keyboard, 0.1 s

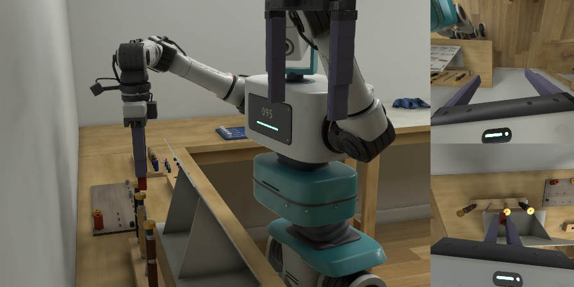R -180 364 1103, 1 100 1, -6 -1 100, 18. L 116 127 660, 0 100 0, 42 0 -91, 128. Base. Camera 635, -1 27 96, 100 2 0

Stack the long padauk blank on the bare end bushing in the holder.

R> d7 f2 s19 q3 x18
